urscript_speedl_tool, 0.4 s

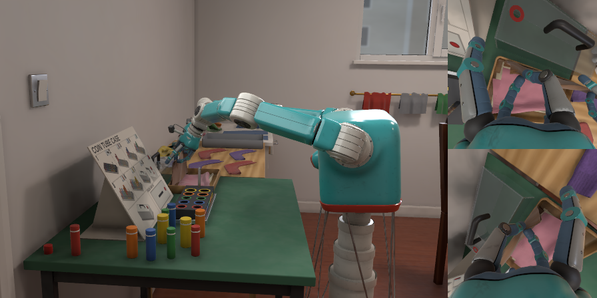R -171 356 1830, -46 89 4, 83 45 -33, 0, tips 0 -1 122, 75 0 122, 0 11 121, -75 0 122. L -172 357 1636, -50 85 16, -75 -51 43, 0, tips 0 9 123, 75 0 122, 0 -3 121, -75 0 122. Base. Camera 481, 0 19 98, 100 -1 0

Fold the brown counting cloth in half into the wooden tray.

speedl(in_tool([0.000, 0.000, 0.000, 0.00, 0.00, 0.00]), a=5) # right
rq_move(255) # right
set_thumb([0.000, 0.000, 0.000]) # right
set_index([0.000, 0.000, 0.000]) # right
set_middle([0.000, 0.000, 0.000]) # right
set_ring([0.000, 0.000, 0.000]) # right
speedl(in_tool([0.000, 0.000, 0.000, 0.00, 0.00, 0.00]), a=5) # left
rq_move(255) # left
set_thumb([0.000, 0.000, 0.000]) # left
set_index([0.000, 0.000, 0.000]) # left
set_middle([0.000, 0.000, 0.000]) # left
set_ring([0.000, 0.000, 0.000]) # left
set_base([0.000, 0.000, 0.000])
